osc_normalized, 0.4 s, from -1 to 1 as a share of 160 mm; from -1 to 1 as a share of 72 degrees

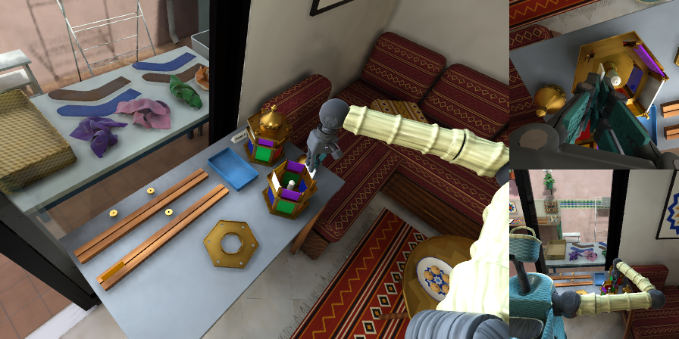R 575 -558 223, 0 0 -100, 42 91 0, 2. Base. Camera 278 83 948, 42 -48 -77, -63 -76 13

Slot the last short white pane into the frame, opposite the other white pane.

[-0.030, -0.109, -0.040, -0.003, -0.002, 0.017, 1.00, 0.000, 0.000, 0.000]
